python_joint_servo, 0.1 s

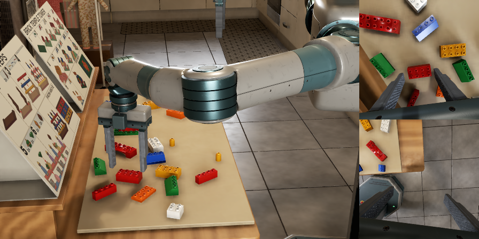R joints -7 121 8 121 117 -75 32, 427 -457 231, 0 0 -100, 0 -100 0, 128. L joints 94 50 -100 101 -89 82 -46, 610 307 59, 0 0 -100, -99 12 0, 75. Torso joints 634. Base. Camera 289 1445 711, 14 -90 -41, -99 -15 -2
right.servo_j([-0.122, 2.104, 0.143, 2.119, 2.034, -1.304, 0.558])
right.gripper.move(0.128)
left.servo_j([1.632, 0.872, -1.740, 1.766, -1.560, 1.438, -0.803])
left.gripper.move(0.075)
torso.move(0.634)
base.move(0.000, 0.000, 0.000)

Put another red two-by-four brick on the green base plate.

left.servo_j([1.602, 0.869, -1.748, 1.765, -1.585, 1.411, -0.798])
